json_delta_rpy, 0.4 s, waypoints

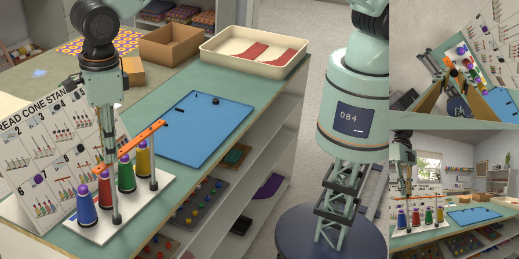R 878 -456 257, 0 0 -100, -66 -75 0, 26. Base. Camera 1592 202 931, -73 -42 -54, -50 87 1

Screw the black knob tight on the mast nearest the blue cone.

{"arm": {"position": {"x": -0.5, "y": -0.9, "z": 0.0}, "rotation": {"roll": 0.0, "pitch": 0.0, "yaw": -36.3}, "grip": 0.10}, "base": {"forward": 0.2, "left": 0.0, "turn_left": 0.0}}
